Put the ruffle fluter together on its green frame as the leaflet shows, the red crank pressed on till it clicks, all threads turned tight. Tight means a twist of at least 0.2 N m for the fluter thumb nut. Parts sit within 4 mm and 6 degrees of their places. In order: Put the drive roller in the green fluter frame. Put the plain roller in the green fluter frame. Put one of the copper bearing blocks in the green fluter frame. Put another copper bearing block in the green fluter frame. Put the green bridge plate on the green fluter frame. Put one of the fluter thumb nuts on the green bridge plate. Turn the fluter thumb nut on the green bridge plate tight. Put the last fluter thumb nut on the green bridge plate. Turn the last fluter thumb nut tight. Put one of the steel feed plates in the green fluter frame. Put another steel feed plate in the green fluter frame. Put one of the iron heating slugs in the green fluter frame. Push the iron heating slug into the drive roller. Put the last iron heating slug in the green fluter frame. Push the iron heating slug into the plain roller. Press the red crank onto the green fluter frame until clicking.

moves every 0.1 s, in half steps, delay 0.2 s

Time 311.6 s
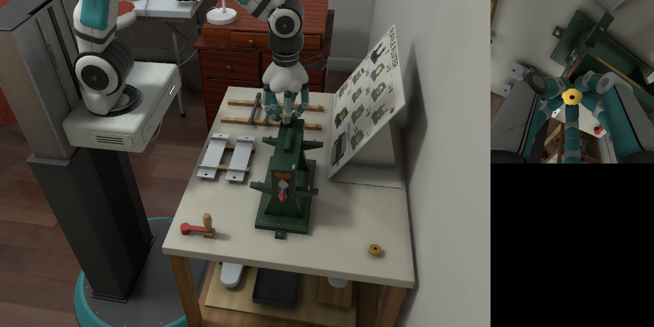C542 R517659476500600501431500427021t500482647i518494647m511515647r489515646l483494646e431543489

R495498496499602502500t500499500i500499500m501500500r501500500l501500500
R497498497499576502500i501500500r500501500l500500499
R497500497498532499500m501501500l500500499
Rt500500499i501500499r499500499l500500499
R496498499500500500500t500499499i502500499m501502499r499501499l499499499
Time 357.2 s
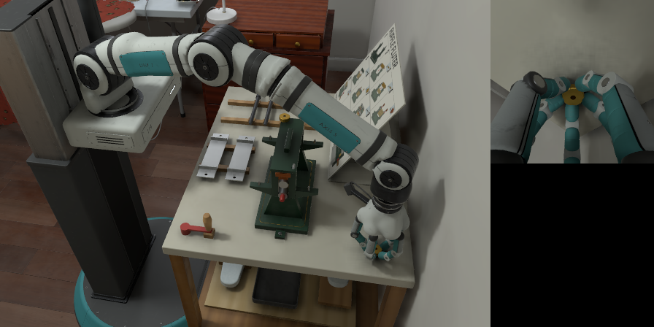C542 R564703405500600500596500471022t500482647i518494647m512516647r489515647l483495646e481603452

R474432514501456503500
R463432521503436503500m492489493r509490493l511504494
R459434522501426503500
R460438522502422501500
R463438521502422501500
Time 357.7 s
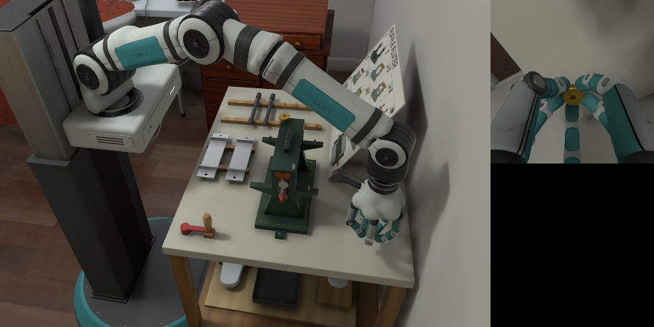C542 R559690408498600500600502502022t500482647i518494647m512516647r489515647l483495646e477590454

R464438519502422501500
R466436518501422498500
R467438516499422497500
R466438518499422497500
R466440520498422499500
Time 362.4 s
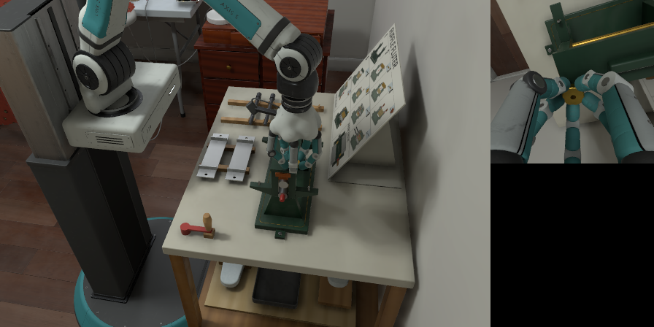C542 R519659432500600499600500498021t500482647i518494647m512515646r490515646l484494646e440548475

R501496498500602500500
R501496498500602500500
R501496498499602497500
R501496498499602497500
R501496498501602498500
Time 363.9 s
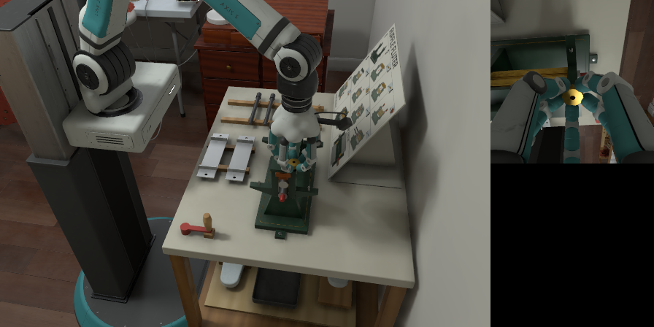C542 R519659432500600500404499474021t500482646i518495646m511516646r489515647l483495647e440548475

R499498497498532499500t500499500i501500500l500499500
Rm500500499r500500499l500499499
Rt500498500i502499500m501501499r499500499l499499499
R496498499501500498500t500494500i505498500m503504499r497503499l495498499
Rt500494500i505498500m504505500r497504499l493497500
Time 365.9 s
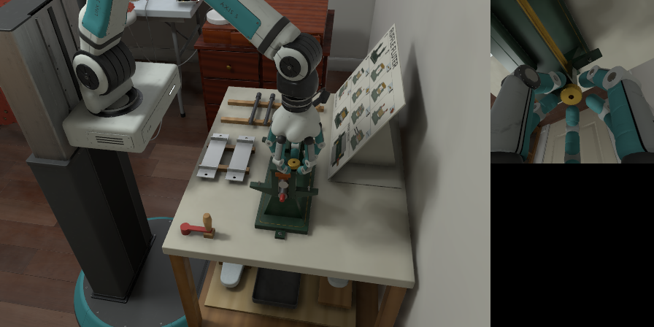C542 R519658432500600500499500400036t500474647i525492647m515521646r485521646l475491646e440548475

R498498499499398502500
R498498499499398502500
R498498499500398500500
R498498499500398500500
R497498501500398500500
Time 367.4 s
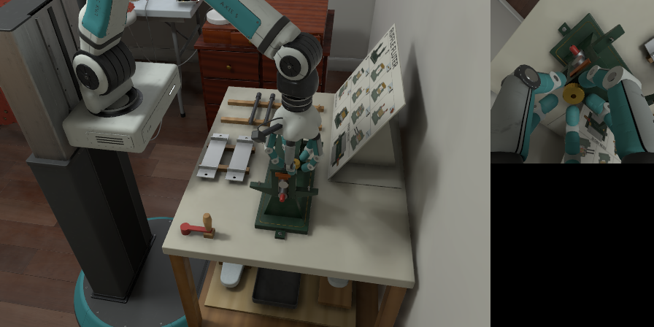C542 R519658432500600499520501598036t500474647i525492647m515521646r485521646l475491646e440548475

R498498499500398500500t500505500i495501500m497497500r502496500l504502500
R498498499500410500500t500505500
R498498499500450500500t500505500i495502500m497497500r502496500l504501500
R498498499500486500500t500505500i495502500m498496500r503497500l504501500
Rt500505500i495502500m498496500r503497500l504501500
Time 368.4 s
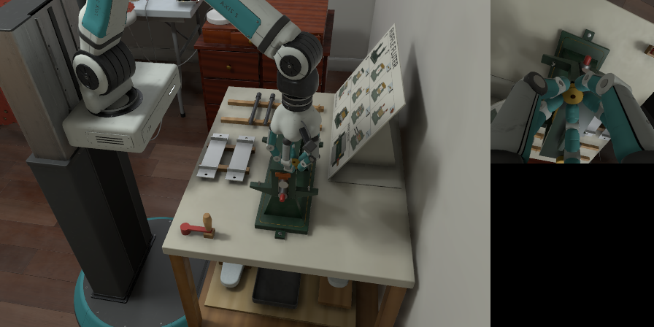C542 R519658432500600500430500572026t500481647i518494648m513518647r487518647l482494647e440548475

R497498501501602498500m487485489r511485490l517504490
R499498502501602498500
R499498502500602500500t500513493m486486490
R500498500500602500500
R500498500498602499500
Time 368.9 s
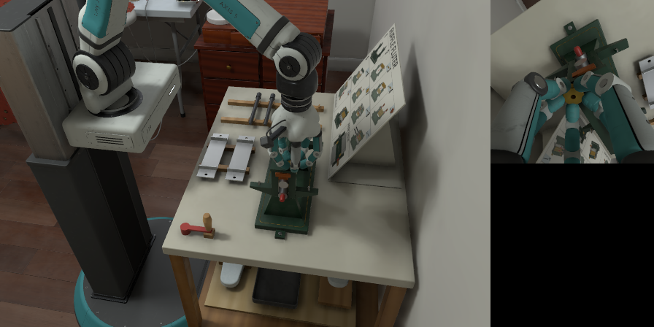C542 R519658432500600500514500599021t500483646i517494647m513515646r489516646l483495646e440548475

R502498501499604497500
R502498501501602498500
R502498501501602498500i482509489m486487490l516503491
R503498499499602497500
R503498499499602497500
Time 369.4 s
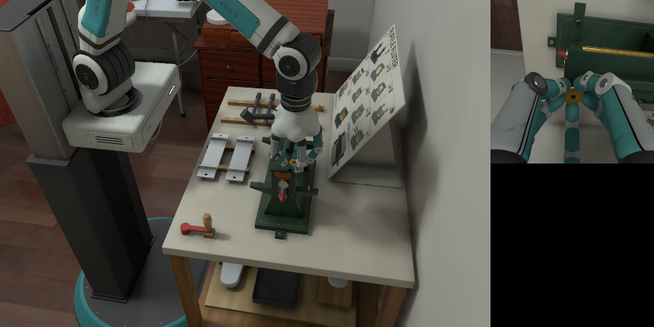C542 R519658432499600500590501543021t500483647i517494647m513515646r488516646l483495646e440548475

R503498499501602498500
R503498497500602500500
R503498497500604500500
R501498496499604497500
R501498496499602497500r513487490l517505490
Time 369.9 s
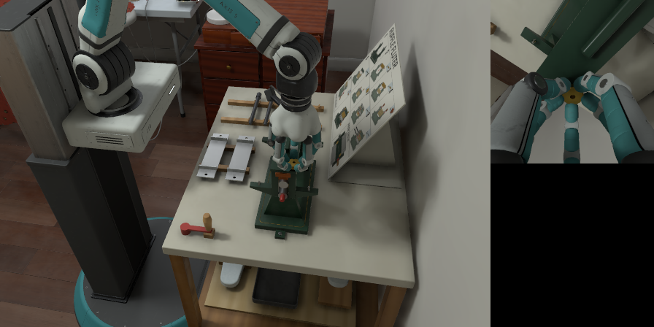C542 R519658432499600500586501448021t500483647i516494647m512515646r488515646l483494646e440548475

R501498496499602497500
R499498496498602499500
R499498496500602500500
R499498496501602498500
R498498495499602497500
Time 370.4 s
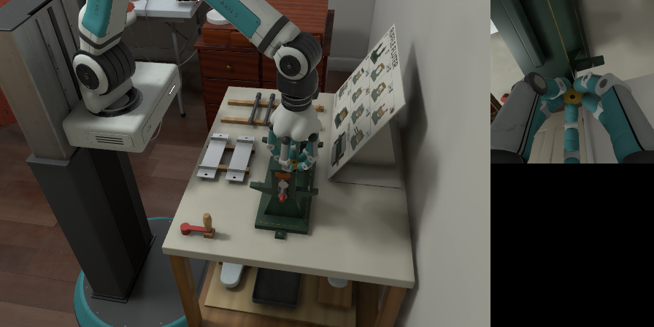C542 R519658432499600499504499400021t500483647i516494647m511516646r488515646l482494646e440548475

R498498495498602499500
R497498497500602500500
R497498497500602500500
R497498497498602499500t500511494i486507491m490489492r511489492l514503492
R497498497498602499500t500504498i495503497m496496497r504496497l506501497
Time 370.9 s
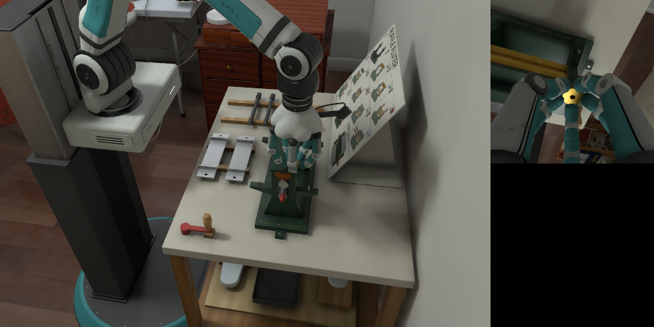C542 R519658432500600500414500450021t500483647i516494647m511516646r488515646l482494646e440548475

R496498499501600498500t500499500i501500500m500501500r500501500l499500500
R496498499501568498500
R496500499500526500500t500499500m500501500r500501500
R498500499i501500500l500499500
Rt500498500i502499500m501502500r498502500l498499500
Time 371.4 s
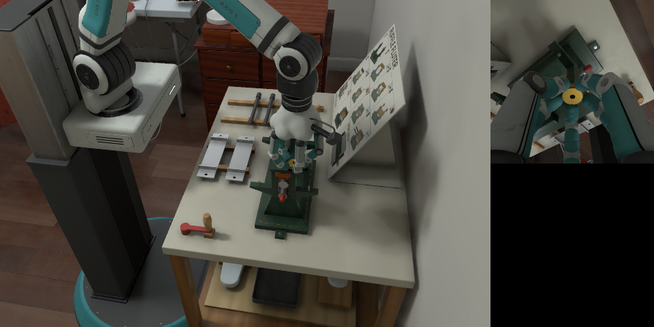C542 R519658432500600500403500525025t500481647i518494647m512517647r487517647l480494647e440548475

Rt500493499i508498499m504505499r496505499l494498499
Ri507498500m504505500r496505500
Ri505499500m502503500r498503500l496499500
R498498499500498500500m500500501r500500501l499500500
R498498499500464500500r501499500l500500501
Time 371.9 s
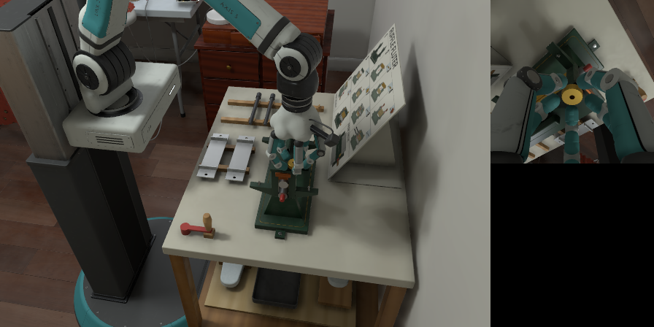C542 R519658432500600500404500527037t500475646i524492647m516522646r483522646l475492646e440548475

R498498499500422500500m500499500
R497498501500404500500
R497498501500400500500r501500500
R498498499500398500500
R498498499500396500500
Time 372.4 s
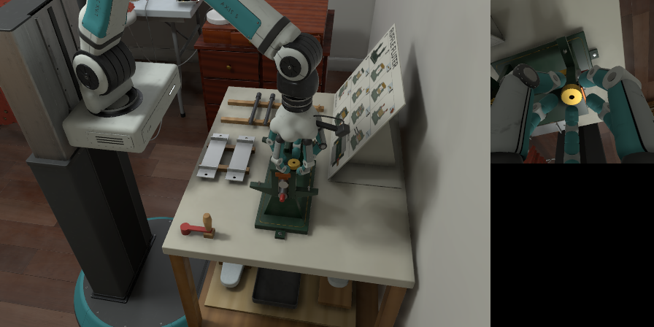C542 R519658432500600500405500469036t500474646i525492647m515521647r484521646l475492647e440548475

R498498499500398500500
R498498499500398500500
R498498499500398500500
R498498499500398500500
R498500499499398502500
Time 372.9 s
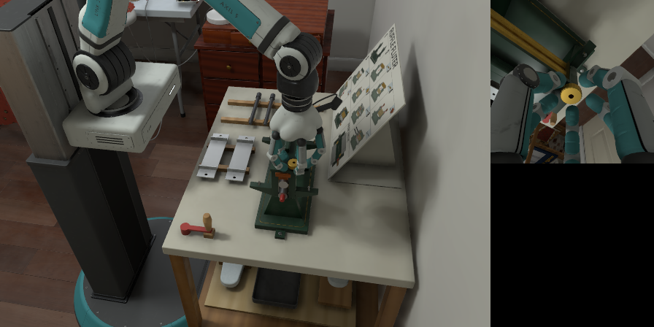C542 R519658432500600499474499404036t500474646i525492647m516521647r485521647l475492647e440548475

R498500499499398502500
R497498501500398500500
R497498501500398500500
R498498499500398500500
R498498499500398500500
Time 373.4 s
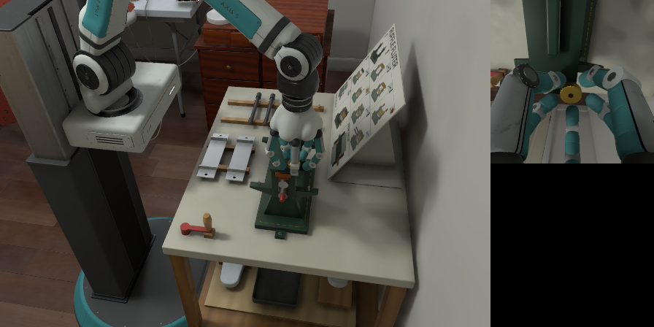C542 R519658432500600499558499419036t500474646i525492647m516521647r485521647l475492647e440548475

R498498499499398502500
R498498499499398502500
R498500499500398500500
R496498499500398500500
R498498499500398500500
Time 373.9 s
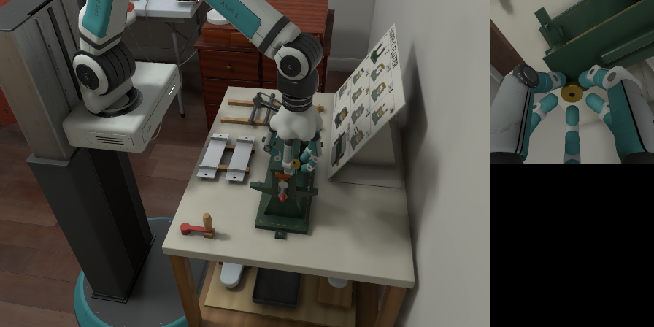C542 R519658432500600499600500503036t500474646i525492647m516521647r485521647l475492647e440548475

R497498501500398500500
R497498501499398502500
R498498499499398502500
R498500499500398500500
R498498499500398500500
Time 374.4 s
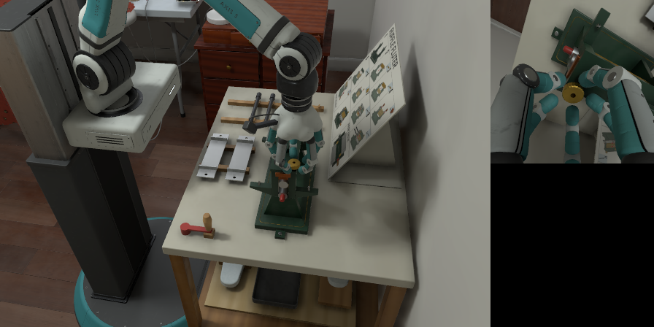C542 R519658432500600499544501590036t500474646i525492647m516521647r485521647l475492647e440548475

R498498499500398500500
R498498499500398500500t500502500i496501500m498497500r502497500l504501500
R498498499500398500500t500504500i495502500m497496500r503496500l505502500
R497498501500418500500i495502500m497496500r503496500l505502500
R497498501500458500500t500504501i494502500m497496500r503496500l506502500
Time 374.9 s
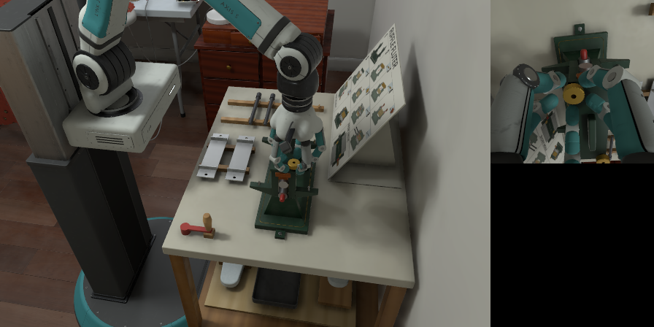C542 R519658432500600500449500586034t500475646i524492647m515520647r486520647l476492647e440548475

Rt500504501i494502500m499500500r503496500l506502500
Rt500505500i494502500r503496500l506502500
Rt500506499i499500499m500500499r500500499l501500499
Rt500502499i496501498m498497499r502497498l504501498
R496500499t500505497i489503494m494491496r506491495l511503495
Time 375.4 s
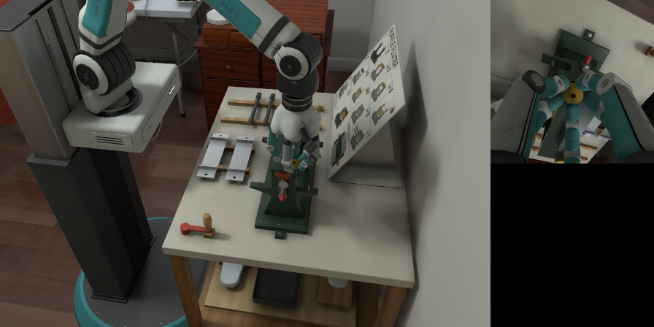C542 R519658432500600499427500569025t500481647i519494648m513518647r488517648l482494648e440548475

R496502499t500510495i482505491m490486492r510485492l517505491
Rt500513492i479507487m488484489r513483488l521507487
Rt500513493i480507488
Rt500512493m489485490
Rr512484489l520505488
R496500499500506500500
R496500499500540500500
R498500499500580500500
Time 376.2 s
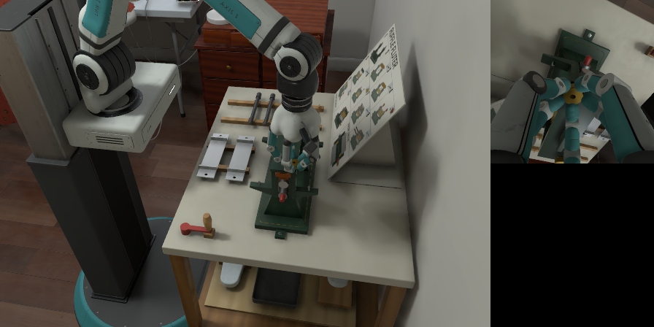C542 R519658432500600500428500569021t500483646i517494647m512516646r489515647l483495647e440548475

R498500499500598500500
R498500499500602500500
R498500499500602500500
R498500499499602497500
R498500499499602497500
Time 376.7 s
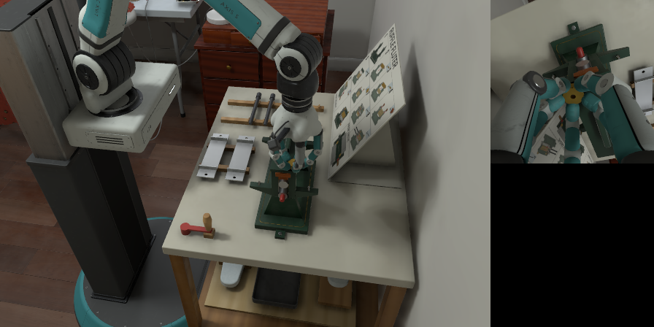C542 R519658432499600500509500600021t500483646i517494647m512516646r489515647l483495647e440548475

R498500499500602500500
R500500500500602500500i481508488m488486490r511483489l521504488
R500500500501602498500
R501500498501602498500
R501500498500602500500
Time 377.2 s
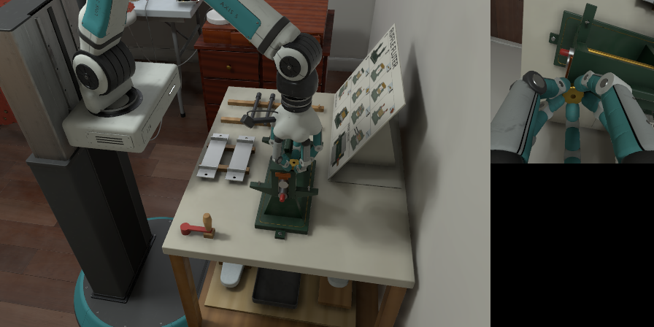C542 R519658432500600499583501556021t500482646i517494647m512516646r489515647l483495647e440548475

R501500498500602500500
R501500498501602498500
R501500498499604497500
R501500498498604499500
R501500498500602500500
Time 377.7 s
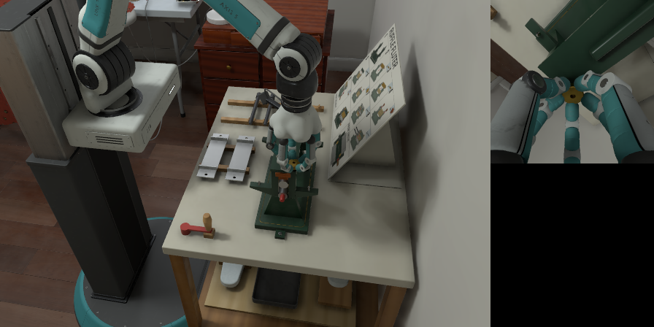C542 R519658432500600500593500462021t500482646i517494647m511516646r489515646l483494647e440548475

R501500498501602498500
R501500498499602497500
R499500496499602497500
R499500496501602498500
R499500496500602500500
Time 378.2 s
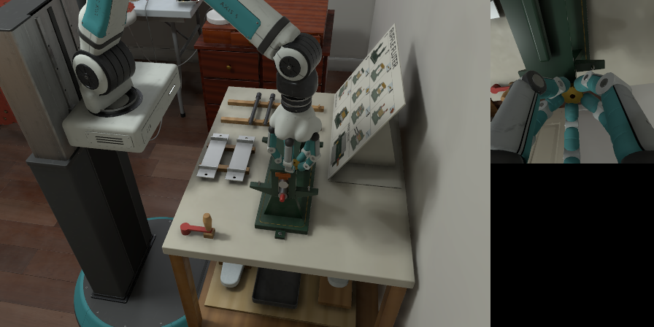C542 R519658432500600499520500402021t500482646i517494647m511516646r489514647l483494647e440548475

R499500496500602500500
R499500497498602499500
R499500497498602499500
R499500497499602497500
R499500496499604497500i482508490m491487492r512486490l520506489
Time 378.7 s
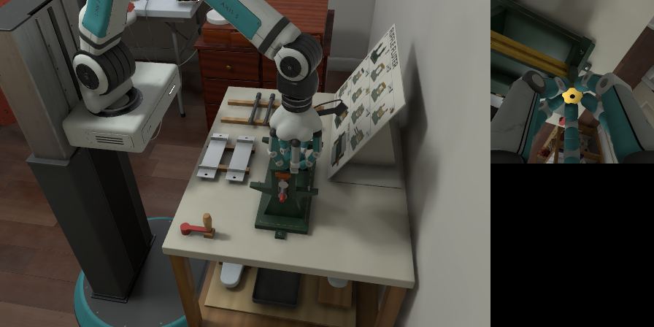C542 R519659432499600500423499437021t500482646i517494647m511516646r488514647l483494647e440548475

R499500496500604500500t500506497i491504495m495493496r506493495l510503495
R499500497500602500500t500499500i500499500m500499500r500499500l501500500
R497500497498578499500i501500500m500501500r499500500l500499500
R497500497498536499500t500499500i501500500l500499500
Rt500499500m500501499r500500499l500500499
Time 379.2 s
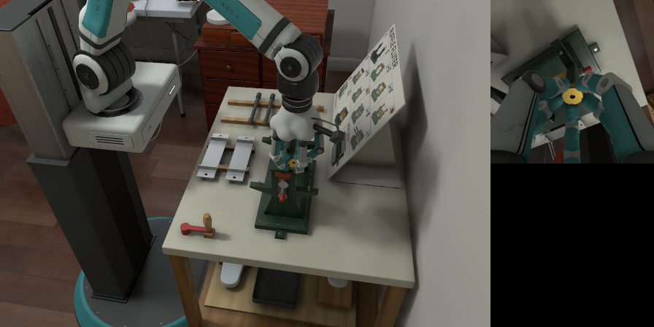C542 R519658432499600500402499518024t500481646i518494647m512517647r487516647l481494648e440549475

Rt500498500i502500500m501501500r500500499l500500499
R498500499500500500500t500495500i505498500m503504500r497504499l496498499
Rt500495500i506498499m504505500r497505499l494498498
Rm503503500
Rt500498500i503499500r500502500l497499500
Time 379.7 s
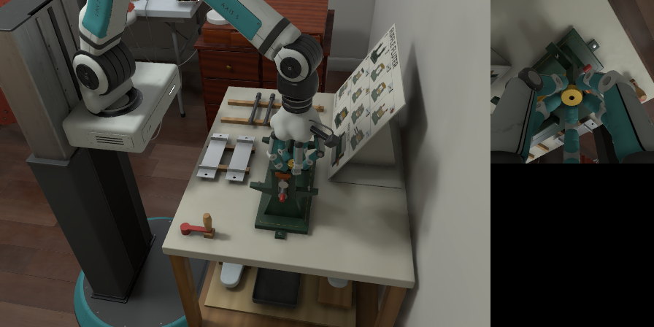C542 R519659432499600499404499527033t500476646i522493647m514520646r485519646l477492647e440549475

R498498499501476498500l500500501
R498498499500434500500
R498498499500408500500
R497498501500400500500
R497498501500398500500
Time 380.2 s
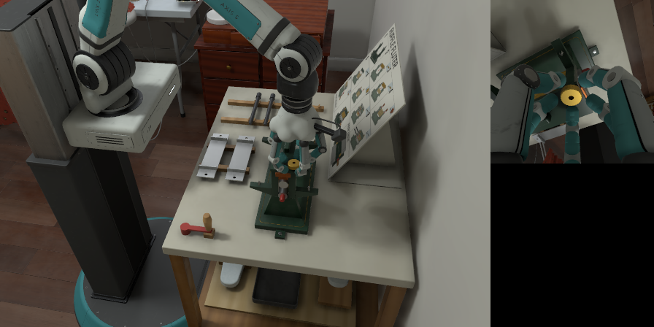C542 R519659432500600499400500494036t500474646i525492647m515521646r485521646l475492647e440548475

R498498499500398500500
R498498499500398500500
R498498499500398500500
R498498499499398502500
R498498499499398502500
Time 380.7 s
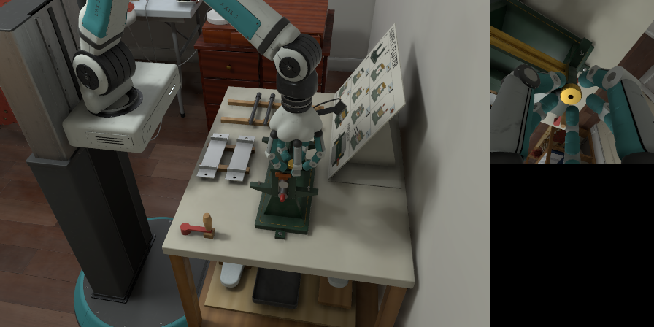C542 R519659432500600499459499409036t500474646i525492647m515521646r485521646l475492647e440548475

R498500499500398500500
R498498499502398501500
R496498499500398500500
R498498499500398500500
R497498501499398502500
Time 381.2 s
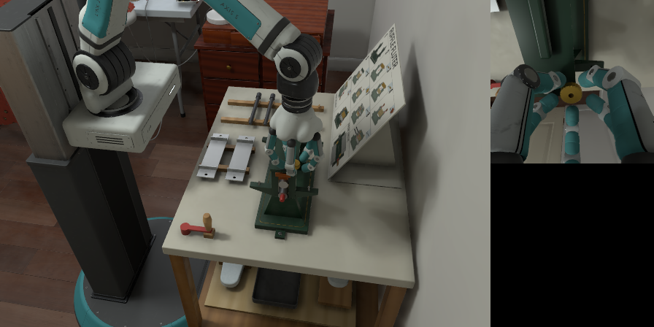C542 R519659431500600499553499415036t500474646i525492647m515521646r485521646l475492647e440548475

R497498501499398502500
R498498499500398500500
R498498499500398500500
R498498499500398500500
R498498499500398500500
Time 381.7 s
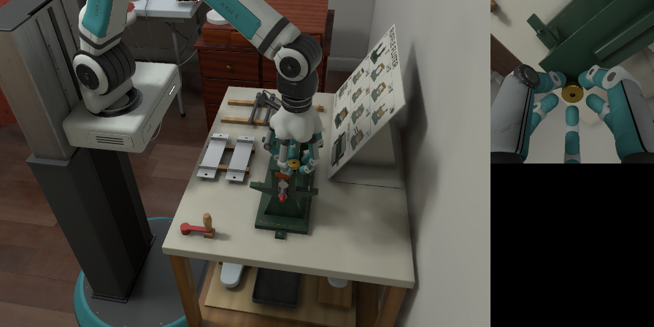C542 R519659432500600499599500487036t500474646i525492647m515521646r485521646l475492647e440548475

R498498499500398500500
R497498501499398502500
R497498501499398502500
R498500499500398500500
R498500499500398500500
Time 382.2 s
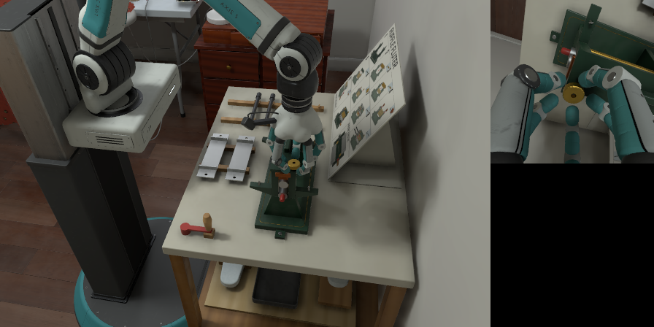C542 R519658432499600499558501582036t500474646i525492647m515521646r485521646l475492647e440548475

R498498499500398500500
R498498499500398500500
R498498499500398500500t500502500i497501500m499498500r501499500l503501499
R497498501500398500500t500505500i495502500m497496500r502497500l506502499
R497498501500408500500r502497500
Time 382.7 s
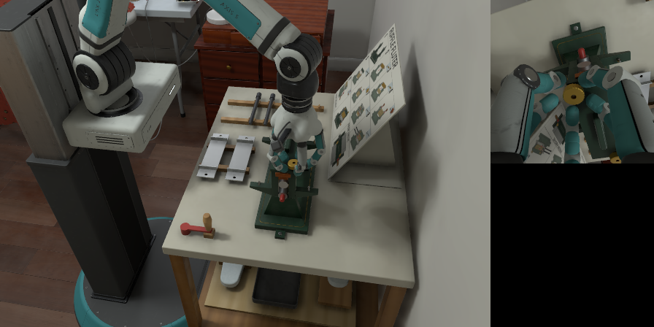C542 R519659432500600500473500596036t500474646i525492647m515521646r485521646l475492647e440548475

R498498499500446500500t500505500i495502500m497496500r502497500l505502500
R498498499500482500500t500505500i495502500m497496500r503496500l504502500
Rt500505500i495502500m500499500l504502500
Rt500505500i499500500m500500499r501498500l499500500
R496500499500510500500t500503498i494502497m496494497r503496498l506502497
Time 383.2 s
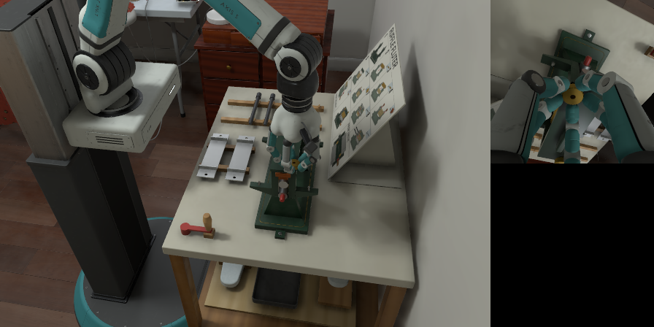C542 R519658432500600500427500568025t500481647i518494647m512517647r487517647l481494647e440548475

R496500499500548500500t500507495i487504492m491488493r507490493l513504493
R498500499500586500500t500512492i481506488m488483489r511484489l519506489
R498498499500600500500i482507489
R498498499501602498500
R498498499499602497500m488485490
